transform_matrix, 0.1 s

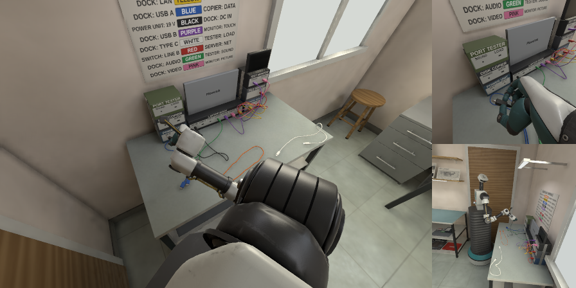R 461 -373 967, 63 22 -74, 29 -96 -4, 1, tips 18 35 106, 19 57 109, 7 45 62, -10 43 56, -22 42 51. Base. Head -56 48. Camera 40 -70 1496, 36 -55 -75, -83 -56 1
matrix: 0.721 0.286 0.631 0.461 0.184 -0.957 0.223 -0.373 0.668 -0.044 -0.743 0.967; gripper: 0.001; thumb: 0.018 0.035 0.106; index: 0.019 0.057 0.109; middle: 0.007 0.045 0.062; ring: -0.010 0.043 0.056; little: -0.022 0.042 0.051
base: 0.000 0.000 0.000
head: -0.978 0.841

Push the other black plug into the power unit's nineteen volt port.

matrix: 0.782 0.068 0.619 0.493 -0.001 -0.994 0.110 -0.394 0.623 -0.087 -0.777 0.947; gripper: 0.000; thumb: 0.020 0.055 0.094; index: 0.023 0.037 0.094; ring: -0.010 0.044 0.055; little: -0.021 0.041 0.051
